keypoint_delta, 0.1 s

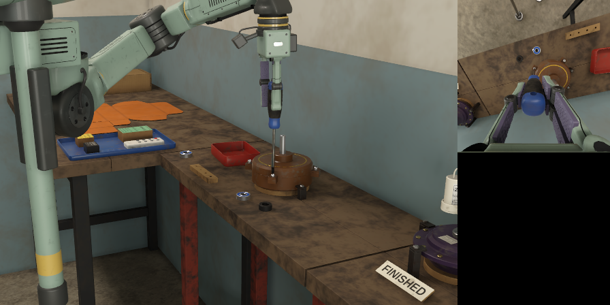R 96 260 1272, 3 100 -1, -17 1 99, 31. Base. Camera 1282, 0 28 96, 100 0 0

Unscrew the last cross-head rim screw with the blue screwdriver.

R500505500495500508505500492
